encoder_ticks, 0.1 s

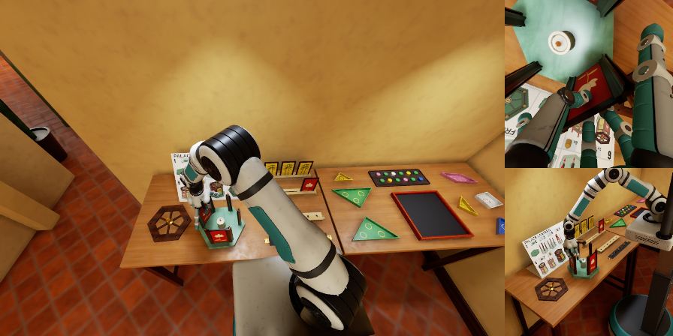R joints -39 49 95 1 35 -20, 493 360 981, -1 1 -100, 52 85 1, 1, tips 0 -7 146, 99 -32 141, 6 7 147, -6 7 148, -99 -33 141. Torso joints 873. Base. Camera 19 180 1815, 64 -9 -76, -13 -99 0
1600,2609,3132,2064,2448,1819,1,0,-7,146,99,-32,141,6,7,147,-6,7,148,-99,-33,141,873,0,0,2048

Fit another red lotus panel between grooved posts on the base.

1600,2612,3132,2064,2444,1819,7,0,13,131,100,-33,140,-6,-7,136,8,-9,134,-99,-33,141,874,0,0,2048
